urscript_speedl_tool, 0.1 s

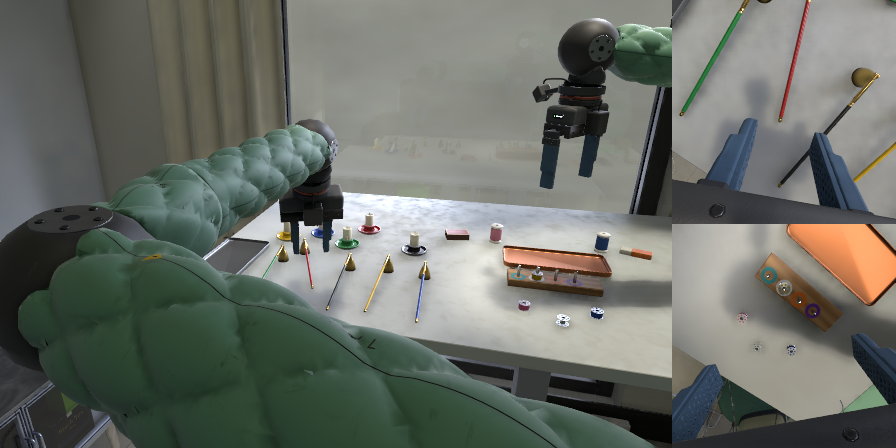R 401 224 808, 0 100 0, 82 0 58, 110. L -51 362 831, -4 97 25, 99 0 15, 45. Camera 457, 0 36 93, 100 1 0

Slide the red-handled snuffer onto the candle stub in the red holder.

speedl(in_tool([0.000, 0.000, 0.000, 0.00, 0.00, 0.00]), a=5) # right
rq_move(0) # right
speedl(in_tool([0.062, 0.003, 0.091, 0.00, 0.00, 0.00]), a=5) # left
rq_move(189) # left
